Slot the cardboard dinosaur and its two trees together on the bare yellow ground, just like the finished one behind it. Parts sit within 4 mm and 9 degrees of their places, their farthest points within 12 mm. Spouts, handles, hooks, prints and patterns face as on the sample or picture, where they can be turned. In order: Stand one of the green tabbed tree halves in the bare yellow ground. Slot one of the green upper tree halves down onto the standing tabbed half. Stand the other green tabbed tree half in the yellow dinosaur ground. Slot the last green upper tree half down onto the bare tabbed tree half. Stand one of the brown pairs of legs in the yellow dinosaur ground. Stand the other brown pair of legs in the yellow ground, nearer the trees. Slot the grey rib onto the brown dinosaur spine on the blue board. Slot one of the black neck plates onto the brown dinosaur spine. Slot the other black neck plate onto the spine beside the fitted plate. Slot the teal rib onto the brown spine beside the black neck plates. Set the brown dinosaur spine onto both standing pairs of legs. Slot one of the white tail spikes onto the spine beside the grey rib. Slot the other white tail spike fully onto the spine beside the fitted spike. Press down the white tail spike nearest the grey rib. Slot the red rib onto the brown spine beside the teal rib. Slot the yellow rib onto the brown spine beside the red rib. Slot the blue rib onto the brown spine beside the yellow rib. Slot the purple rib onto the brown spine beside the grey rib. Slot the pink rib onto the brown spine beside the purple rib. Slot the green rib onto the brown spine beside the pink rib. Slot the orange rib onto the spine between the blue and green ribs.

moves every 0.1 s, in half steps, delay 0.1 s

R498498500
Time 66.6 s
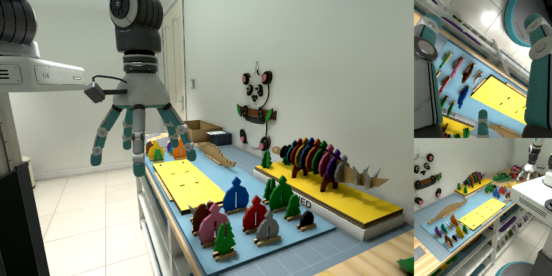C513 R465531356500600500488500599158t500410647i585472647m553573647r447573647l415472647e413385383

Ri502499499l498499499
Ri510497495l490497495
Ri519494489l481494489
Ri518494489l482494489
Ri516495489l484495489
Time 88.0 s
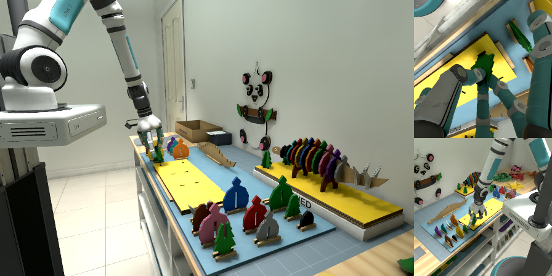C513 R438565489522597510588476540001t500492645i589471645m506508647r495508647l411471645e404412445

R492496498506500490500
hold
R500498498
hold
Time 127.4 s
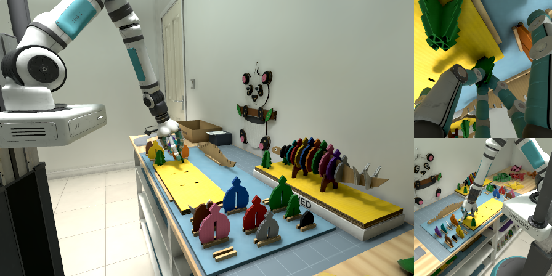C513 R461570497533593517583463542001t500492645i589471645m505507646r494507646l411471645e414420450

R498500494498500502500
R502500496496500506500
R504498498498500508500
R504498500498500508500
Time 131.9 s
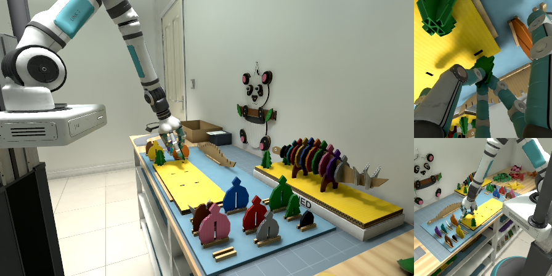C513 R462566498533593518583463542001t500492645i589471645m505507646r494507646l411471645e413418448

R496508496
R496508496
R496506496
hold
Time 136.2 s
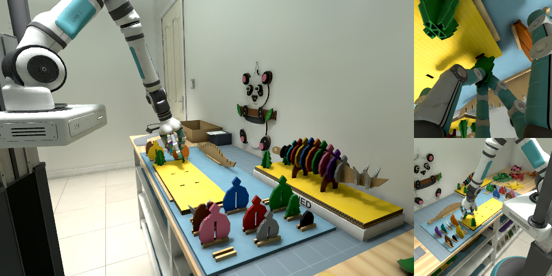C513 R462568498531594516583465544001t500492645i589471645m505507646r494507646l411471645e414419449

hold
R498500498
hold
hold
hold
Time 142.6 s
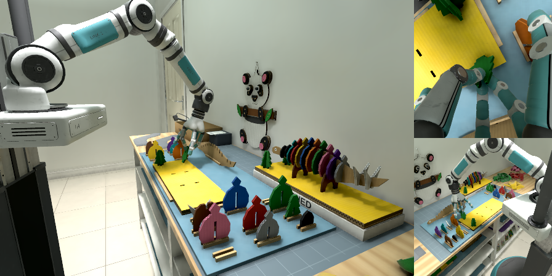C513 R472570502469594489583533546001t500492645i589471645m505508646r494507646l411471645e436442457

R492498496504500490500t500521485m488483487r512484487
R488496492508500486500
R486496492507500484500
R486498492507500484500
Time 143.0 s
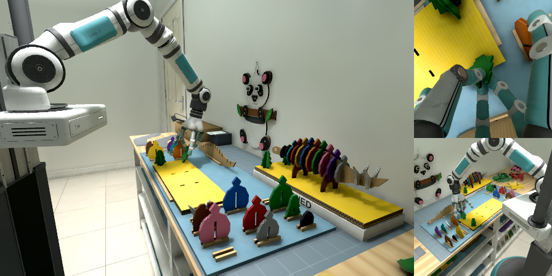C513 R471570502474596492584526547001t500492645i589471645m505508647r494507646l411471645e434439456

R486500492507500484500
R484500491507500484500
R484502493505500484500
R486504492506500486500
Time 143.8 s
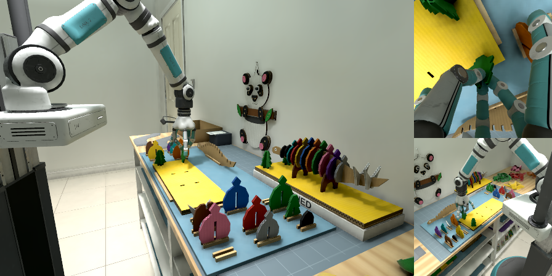C513 R467569500497600502588502548001t500493645i589471645m505508647r494507646l411471645e425427452

hold
hold
R498496498
hold
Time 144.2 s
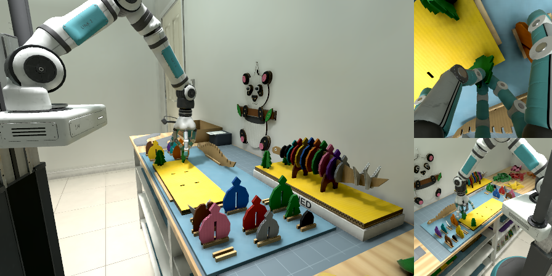C513 R468569501493600500588506548002t500492645i589471645m505508647r494507646l411471645e426428452

R498496498500500498500
R496496496504500490500
R494498494509500482500m488483486r512483486
R490498492511502482500
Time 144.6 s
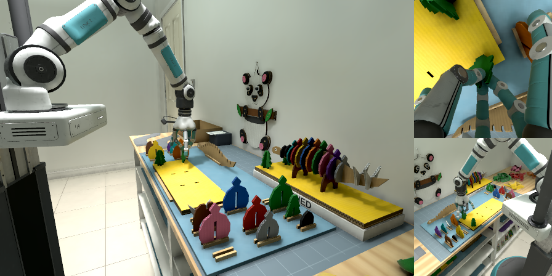C513 R468569501497600501588502548002t500492645i589471645m505508647r494507646l411471645e425427452

R490498494510502486500
R492500494506502492500
R494500496504502494500
R496502496
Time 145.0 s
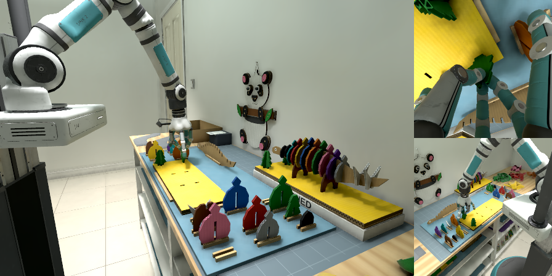C513 R467569500507599508588490547002t500492645i589471645m505508647r494507646l411471645e422424450

R498504498
R500506498
R500508498
R500508498
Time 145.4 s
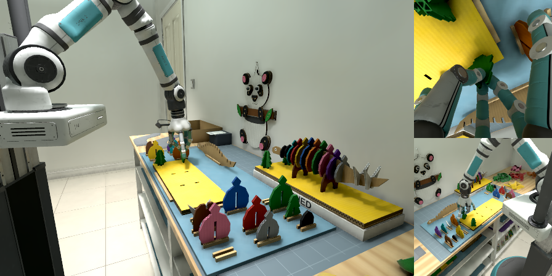C513 R466570500509599508588488546001t500492645i589471645m505508647r494507646l411471645e422424450

R500508498
R500508498500498500500
R500508498
R500504498500500500500
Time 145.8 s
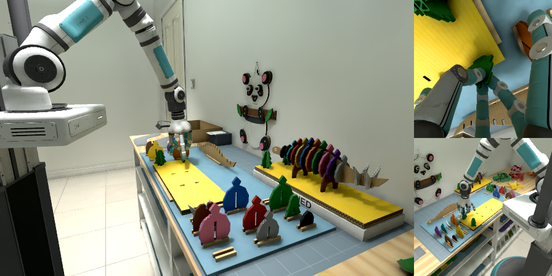C513 R466571500508599508588489547001t500492645i589471645m505508647r494507646l411471645e423425451

R498504498
hold
hold
hold
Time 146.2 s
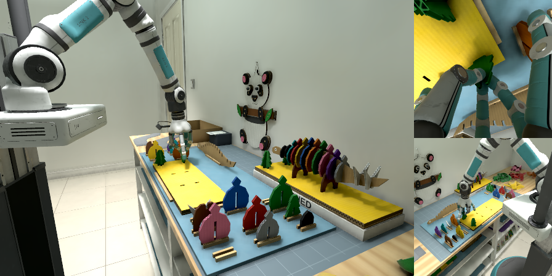C513 R467571500508599508588489547001t500493645i589471645m505508647r494507646l411471645e423425451

hold
R500502498t500511494m494491494r506491494
R500498498t500501500m500499500r500499500
Rt500499500m500501500r500501500
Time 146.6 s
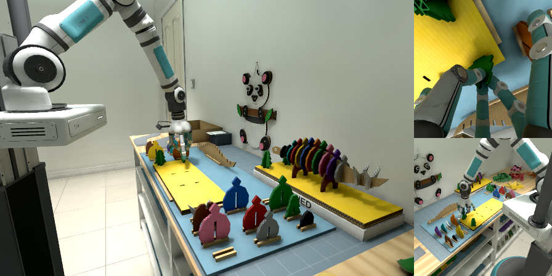C513 R467571500508599508588489547002t500492645i589471645m505508647r494507646l411471645e423425451

Rm500500499r500500499
Rt500499499m500500499r500500499
Ri502500499m501501499r500500499l498500499
Rt500497500m502502500r499502500
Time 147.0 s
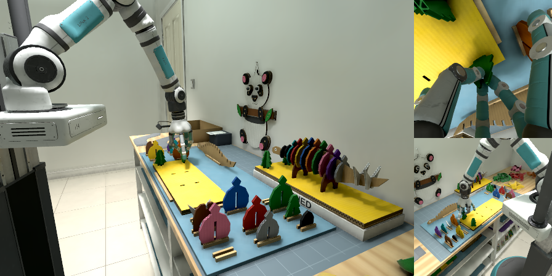C513 R467571500508599508588489547006t500490645i589471645m506510647r492509647l411471645e423425451

Rt500497500
Rt500497500
R498496498i509497495m501501500l491497495
R498488498t500499501i513495492r500501500l488496493
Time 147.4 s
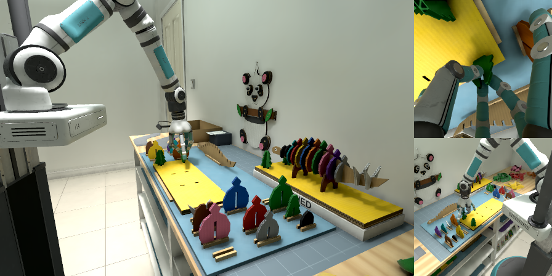C513 R467571500508599508588489547011t500487645i591471644m508512647r491511647l409471644e423425451

R498476498t500499501i515495490l484494490
R500458496t500499501i512496491r500501500
R506444490i510497492l492497494
R521440473500494502500l494498495
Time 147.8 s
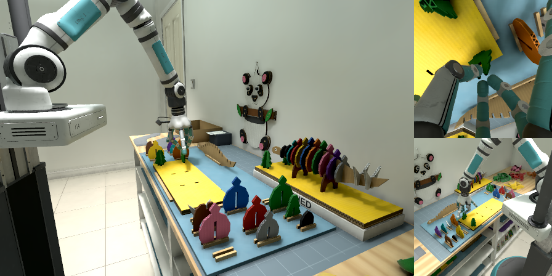C513 R467565500509599508588489547013t500486646i607465634m508512647r491512647l393465634e421422449

R536448451498486502500
R554466428498480502500i502499498
R567480414498474502500l499500499
R575490406498468500500
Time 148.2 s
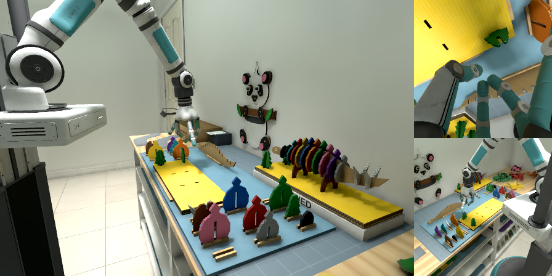C513 R477555487506599508582490557013t500486646i612464630m508512647r491512647l388463629e420417440

R575494404498464500500
R575496404498460502500
R575498404496458502500l498499498
R573498404496458500500
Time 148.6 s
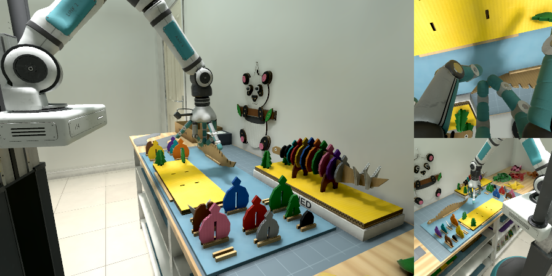C513 R494554467502600509563492578013t500486646i613463629m508512647r491512647l389464631e428418430

R573496406496456500500
R573496406496456498500l499500499
R573498406496456498500
R573496406496454498500
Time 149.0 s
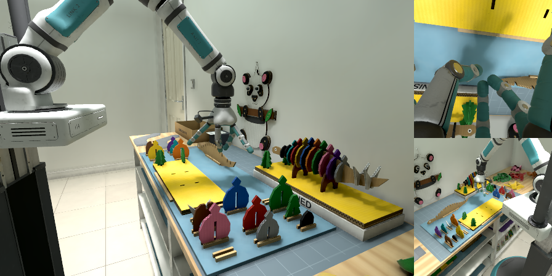C513 R510554446499600507534494594013t500486646i613463629m508512647r491512647l388463630e437422422

R573496406496454498500l498500498
R573496406496456498500l498499498
R573498406496458498500
R573498406496460498500
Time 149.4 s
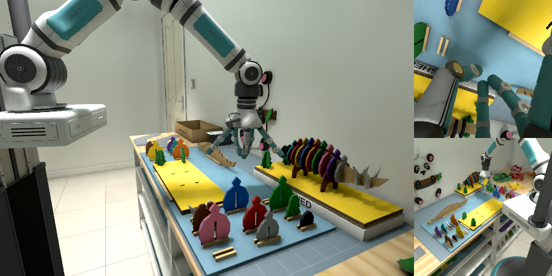C513 R527554425498600504500496600013t500486646i613463629m508512647r491512647l389464631e446428414

R575498404496462498500l499500499
R575500404498464498500
R571506406498468498500
R563520416498474498500
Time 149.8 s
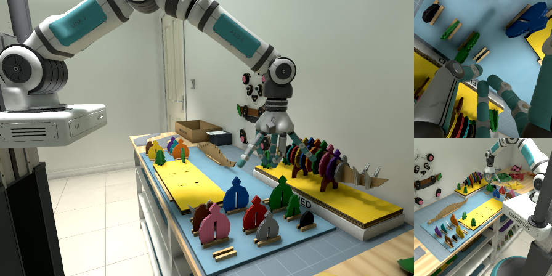C513 R544554404497600501472498596013t500486646i613463629m508512647r491512647l388464630e455439405

R552534430498480496500l498499498
R535546455498488496500
R517550477
R504540492500498498500l499500499
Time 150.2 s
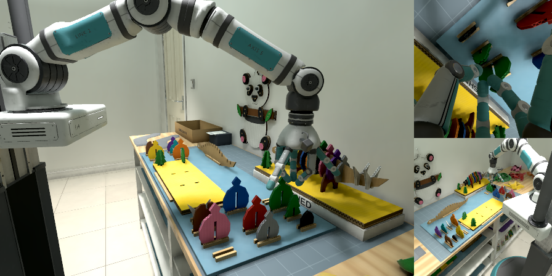C513 R554563391498600500460499592013t500486646i613463629m508512647r491512647l387463629e463454399

R498526498
R498510500
hold
hold
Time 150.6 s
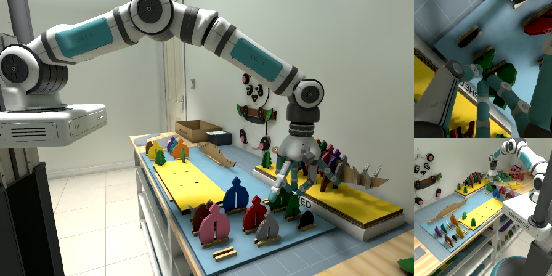C513 R554568391499600500459500591013t500486646i613463629m508512647r491512647l389464631e464458398

Rl498499498
hold
hold
R498498502l500500499
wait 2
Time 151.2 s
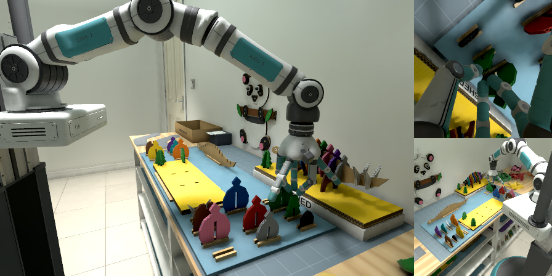C513 R554568391499600500459500591013t500486646i613463629m508512647r491512647l388464630e464458398

Rl496499497
Rl496499496
R496498498
R494500496l499500499
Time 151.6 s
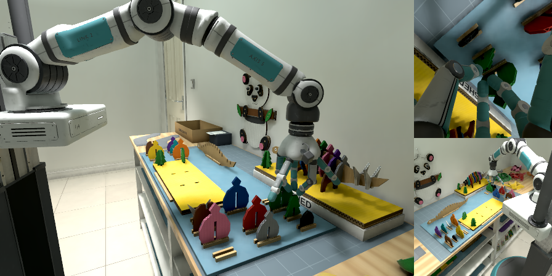C513 R554568391499600500459500591013t500486646i613463629m508512647r491512647l388464630e464458398

R494502496
R494506496500502500500
R496508496
R496512498
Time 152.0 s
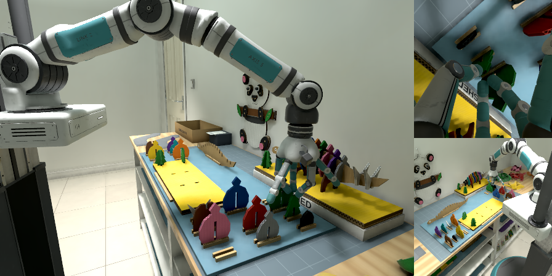C513 R553569390499600500460500592013t500486646i613463629m508512647r491512647l387464629e464458398

R498514500
R498514500
R498510500t500503500m498497500r502497500
R498506498t500505500m497495500r503496500
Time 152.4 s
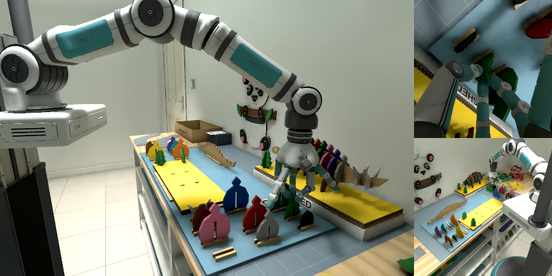C513 R553572390499600500460500592013t500486646i613463629m508512647r491512647l387464629e465460398

Rt500505500r503496500
R498500500t500505500m496495499r504495499
Rt500501499m497497499r502498499
Rt500509494i497501502m494492494r506493494l503501503
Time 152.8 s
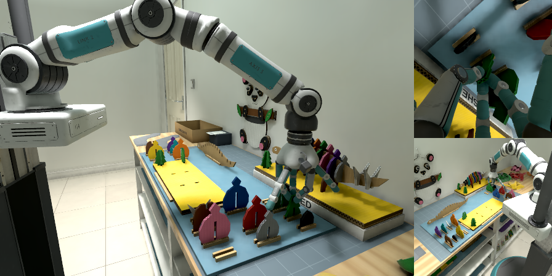C513 R553573390499600500460500592005t500490647i613463629m507509648r493509648l387464629e465460398

Rt500517487i494502505m489486488r510487488l506502505
Rt500523483i494502505m487483484r513483485
Rt500521485i494502505m487483486l506502505
Ri494502505r512484487l506502505
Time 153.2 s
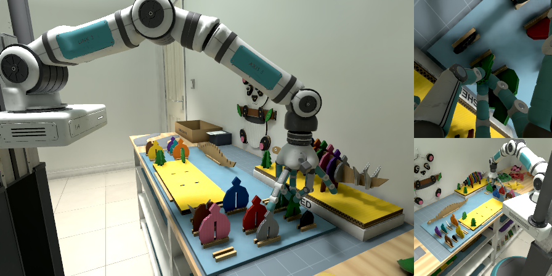C513 R553573390499600500460500592002t500491645i607465634m506507646r494507646l393465634e465460398

R498492498i494502505m488484487l506502505
R498482498i494502504l506502504
R498464498i494502504l507502504
R498442500i493502504l507502504
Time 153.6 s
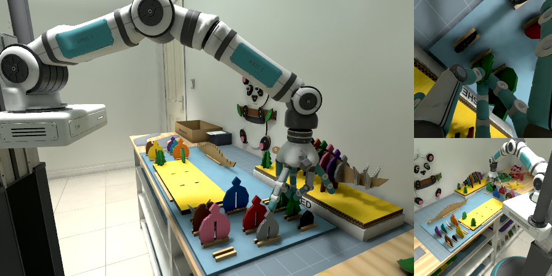C513 R553571390499600500460500592002t500491645i600467639m506507646r494507646l400468639e465459398

R496418502i493502504l507502504
R492396506i494502504l507502504
R479394521500508500500i495502503l506502503
R463404543500526500500
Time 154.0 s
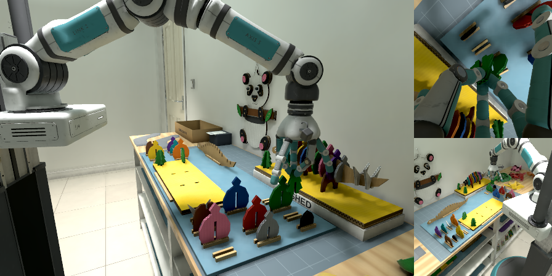C513 R552552391500600500461500592002t500491645i593470644m506507646r494507646l408470644e460449398

R448424564500542500500i499500500
R436446576500552500500i499500500
R433468582500560502500
R433484582502566502500i498501501
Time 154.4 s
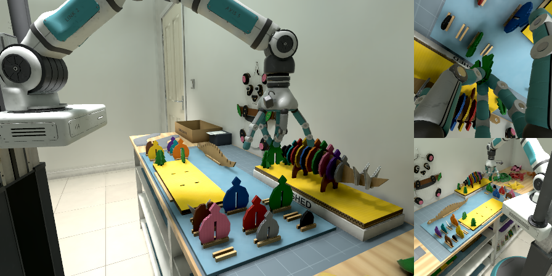C513 R540537406500600500493500600002t500491645i590470645m506507646r494507646l410471645e450432404

R435496580502568500500
R434500576502568500500
R436504574500570502500
R438508572500572502500
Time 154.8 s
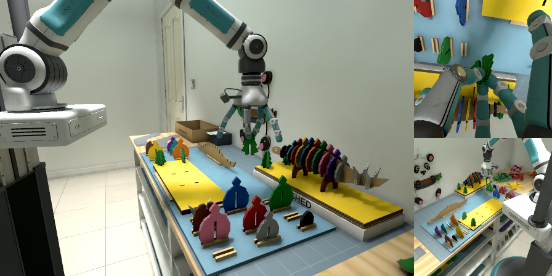C513 R526537424500600500544500590002t500491645i589471645m506507646r494507646l410471645e440422412

R440510570502572500500
R442508570502572500500
R442508568502574500500
R442510568502574500500
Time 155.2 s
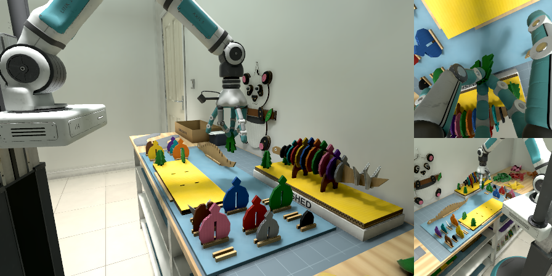C513 R514539440501600500584499554002t500491645i589471645m506507646r494507646l410471645e433418418

R442508568502572500500
R442508568502572502500
R442508568502572502500
R440510570500572500500
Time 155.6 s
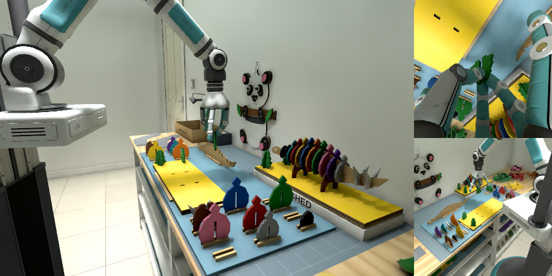C513 R501542456501600501600499502002t500491645i589471645m506507646r494507646l410471645e428415424

R438510572500572500500
R438510574502572500500
R436510576502570500500
R434510578502568500500
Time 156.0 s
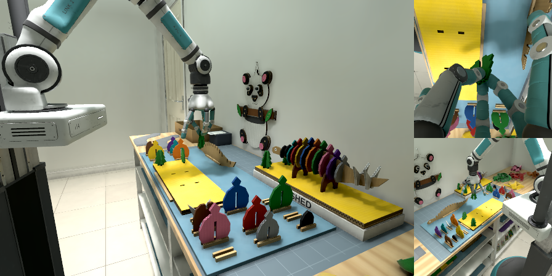C513 R488544472501600500586499449002t500491645i589471645m506507646r494507646l410471645e423414430

R433510580502564500500
R431510580502558500500
R436510572502550500500
R448512562502538502500
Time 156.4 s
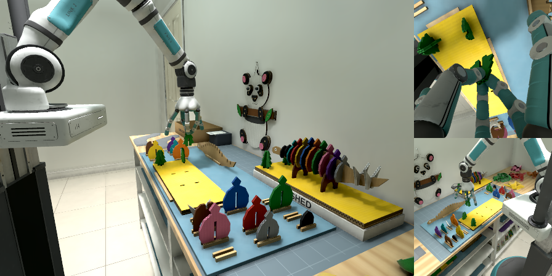C513 R473547490502600500555499416002t500491645i589471645m506507646r494507646l410471645e418415438

R463514543502524502500
R479514523500512500500
R490510508500506500500
R496504500
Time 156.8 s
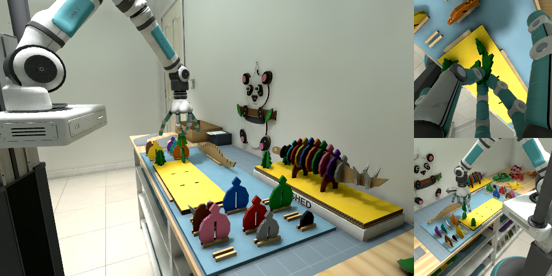C513 R466550499501600499540499409002t500491645i589471645m506507646r494507646l410471645e416417444

R498500498502500500500
hold
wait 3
R500496496
hold
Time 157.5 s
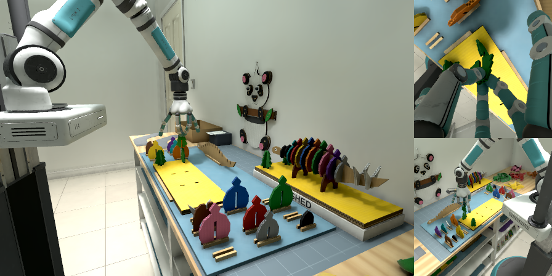C513 R466551499501600500540500408002t500491645i589471645m506507646r494507646l410471645e417417444

hold
hold
R500500500
R502500502498500498500t500521485r513485488
R504500504496500498500
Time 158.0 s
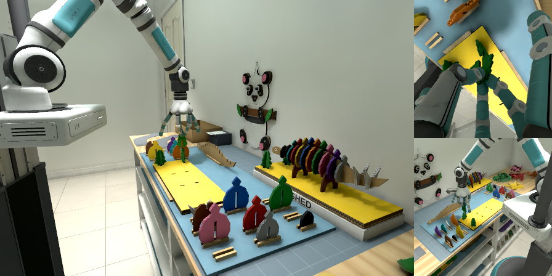C513 R467551499501600500540499408002t500491645i589471645m506507646r494507646l410471645e417417444

R502500502
R498502498
hold
R498502498
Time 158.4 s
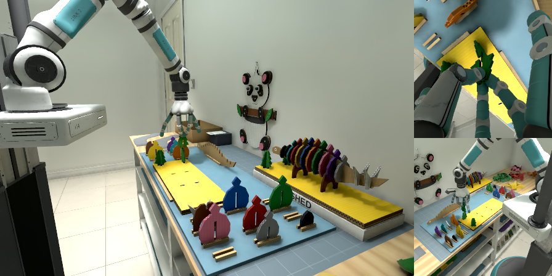C513 R467552500502600498540498408002t500491645i589471645m506507646r494507646l410471645e417418446

R498504498
R498508498
R498508498
R498510498
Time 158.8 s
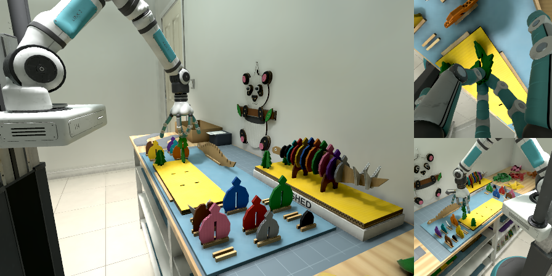C513 R467553500502600498540498408002t500491645i589471645m506507646r494507646l410471645e418419446

R498512498
R498512498
R498512496
R498512496
